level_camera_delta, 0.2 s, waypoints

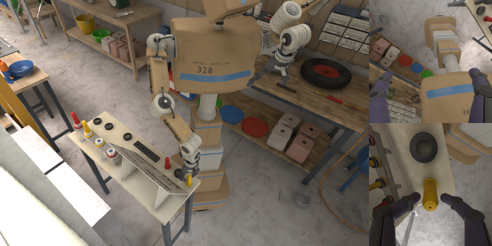R 47 1043 573, 0 100 0, 85 0 52, 33, tips 0 -25 146, 0 25 147. L 349 540 730, -3 96 27, -99 0 -11, 126, tips 0 75 146, 0 -74 147. Base. Camera 1962, 2 73 68, 100 -2 0

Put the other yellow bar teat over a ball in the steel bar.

R500502500500500500501t500501500i500500500 L500500500 B500500500
